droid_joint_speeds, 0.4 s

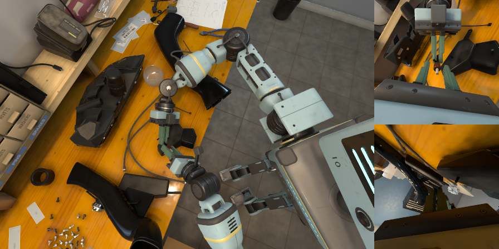R joints 103 92 -91 107 -29 46 56, 458 -371 1036, 43 79 -43, -76 7 -64, 6. L joints 101 -13 -83 80 -132 41 -25, 449 -330 1056, 31 -82 -48, -63 20 -75, 34. Torso joints 446. Camera 452 -192 1770, -14 -27 -95, -92 39 3

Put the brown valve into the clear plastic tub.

[0.00, 0.00, 0.01, -0.02, 0.01, 0.03, -0.01, 1.00, 0.00, 0.02, 0.00, 0.03, 0.00, 0.01, 0.01, 0.59, 0.000]
